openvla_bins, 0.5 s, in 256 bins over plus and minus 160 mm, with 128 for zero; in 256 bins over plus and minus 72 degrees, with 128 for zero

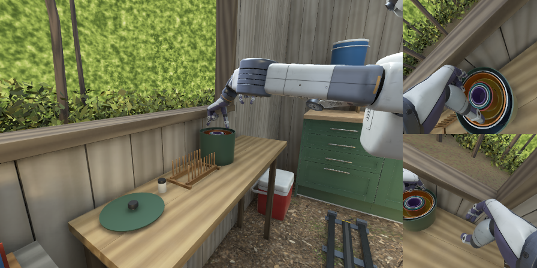R 259 -184 1081, -15 99 2, -82 -14 55, 38, tips 15 21 125, 24 73 126, 6 73 125, -10 41 66, -21 39 60. L 79 -46 948, 0 97 23, 77 15 -62, 71, tips 15 12 123, 15 -105 124, 6 -43 76, -10 -40 66, -22 -39 59. Base. Camera 362, 0 -97 -24

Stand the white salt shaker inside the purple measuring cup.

128 128 128 128 128 128 100 128 128 128 128 128 128 128 128 128 128 128 128 128 128 128 104 129 94 128 127 128 108 128 112 123 129 148 118 128 128 128 128 128 128 128 128 128 128 128 128
